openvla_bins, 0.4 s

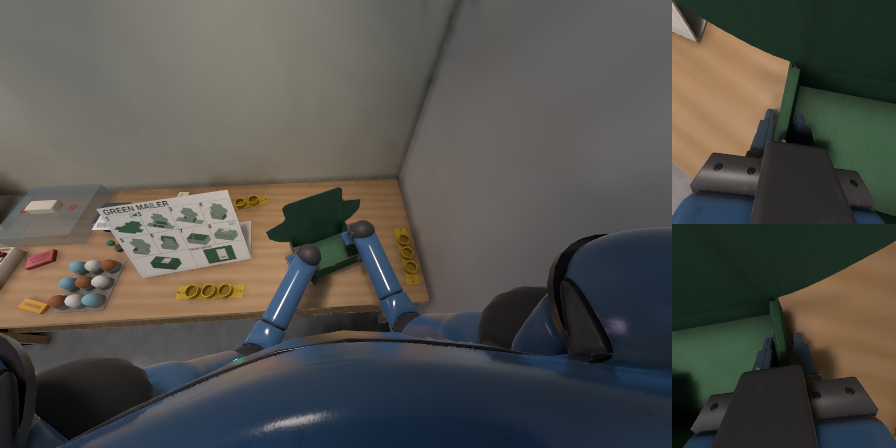R 55 57 944, -14 14 98, 91 -36 18, 27. L -162 149 901, -35 22 91, 88 -25 40, 27. Base. Camera 868, 0 -53 -85

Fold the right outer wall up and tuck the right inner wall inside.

128 128 128 128 128 128 73 128 128 128 128 128 128 71 128 128 128
